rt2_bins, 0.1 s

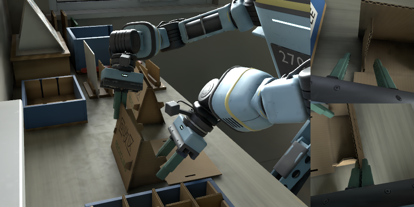R 572 -181 861, 27 47 -84, 96 -10 26, 2. L 537 21 808, 64 -11 -76, -21 -98 -4, 51. Camera 816 655 1268, -36 -85 -40, -92 39 0

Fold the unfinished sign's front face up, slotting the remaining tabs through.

0 129 128 128 129 130 128 254 118 128 135 133 126 116 110
